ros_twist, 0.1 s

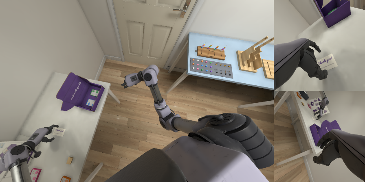R 463 -107 943, 36 20 -91, 7 97 24, 38, tips 16 20 124, 23 73 125, 5 73 125, -11 40 66, -27 38 59. L 452 537 844, 1 -1 -100, -84 54 -1, 45, tips 15 -5 122, 24 -87 123, 5 -44 74, -11 -40 66, -27 -37 59. Base. Camera 205 -27 1583, 27 -16 -95, -52 -86 0

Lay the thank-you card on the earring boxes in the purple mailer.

right_twist: {linear: {x: 0.000, y: 0.000, z: 0.000}, angular: {x: 0.00, y: 0.00, z: 0.00}}
right_gripper: {position: 0.038}
right_thumb: {thumb_x: 0.000, thumb_y: 0.000, thumb_z: 0.000}
right_index: {index_x: 0.000, index_y: 0.000, index_z: 0.000}
right_middle: {middle_x: 0.000, middle_y: 0.000, middle_z: 0.000}
right_ring: {ring_x: 0.000, ring_y: 0.000, ring_z: 0.000}
right_little: {little_x: 0.000, little_y: 0.000, little_z: 0.000}
left_twist: {linear: {x: 0.007, y: 0.009, z: -0.046}, angular: {x: 0.00, y: 0.00, z: 0.00}}
left_gripper: {position: 0.042}
left_thumb: {thumb_x: 0.000, thumb_y: 0.000, thumb_z: 0.000}
left_index: {index_x: -0.003, index_y: 0.031, index_z: -0.042}
left_middle: {middle_x: 0.000, middle_y: 0.000, middle_z: 0.000}
left_ring: {ring_x: 0.000, ring_y: 0.000, ring_z: 0.000}
left_little: {little_x: 0.000, little_y: 0.000, little_z: 0.000}
cmd_vel: {linear: {x: 0.000, y: 0.000}, angular: {z: 0.00}}
